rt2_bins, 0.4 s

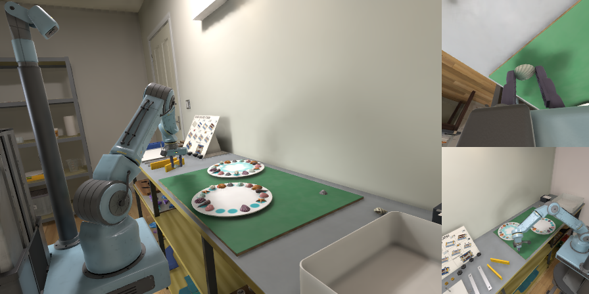R 405 475 908, 1 0 -100, 87 -49 0, 31. Camera 58 -699 1221, 46 86 -20, 87 -49 -9

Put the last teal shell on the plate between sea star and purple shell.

0 140 46 136 128 129 96 181
